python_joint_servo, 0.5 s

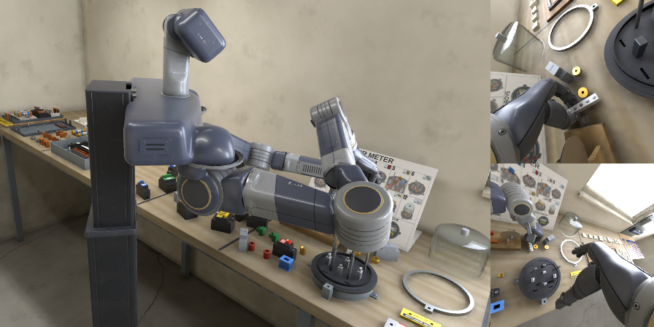R joints 39 96 -64 108 69 -98 64, 478 -124 282, 0 0 -100, 100 0 0, 96, tips 15 -12 123, 23 106 124, 6 106 125, -10 40 66, -21 39 60. L joints 9 69 -70 46 64 -64 -9, 636 34 18, -15 14 -98, -73 65 21, 9, tips 15 -34 124, 23 -58 126, 7 -59 126, -10 -40 62, -21 -39 56. Torso joints 588. Base. Camera -52 -878 658, 28 90 -34, 96 -27 9
right.servo_j([0.683, 1.683, -1.120, 1.891, 1.212, -1.714, 1.115])
right.gripper.move(0.096)
right.move_thumb(0.015, -0.012, 0.123)
right.move_index(0.023, 0.106, 0.124)
right.move_middle(0.006, 0.106, 0.125)
right.move_ring(-0.010, 0.040, 0.066)
right.move_little(-0.021, 0.039, 0.060)
left.servo_j([0.152, 1.198, -1.216, 0.797, 1.126, -1.115, -0.160])
left.gripper.move(0.009)
left.move_thumb(0.015, -0.034, 0.124)
left.move_index(0.023, -0.058, 0.126)
left.move_middle(0.007, -0.059, 0.126)
left.move_ring(-0.010, -0.040, 0.062)
left.move_little(-0.021, -0.039, 0.056)
torso.move(0.588)
base.move(0.000, 0.000, 0.000)

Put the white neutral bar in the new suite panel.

right.servo_j([0.664, 1.688, -1.133, 1.855, 1.198, -1.714, 1.124])
right.gripper.move(0.081)
right.move_thumb(0.015, 0.000, 0.124)
right.move_index(0.023, 0.091, 0.125)
right.move_middle(0.006, 0.094, 0.125)
right.move_ring(-0.010, 0.040, 0.067)
left.servo_j([0.165, 1.232, -1.228, 0.829, 1.147, -1.146, -0.136])
left.gripper.move(0.000)
left.move_thumb(0.017, -0.055, 0.117)
left.move_index(0.022, -0.049, 0.122)
left.move_middle(0.006, -0.048, 0.121)
left.move_ring(-0.010, -0.040, 0.058)
left.move_little(-0.021, -0.040, 0.052)
torso.move(0.587)
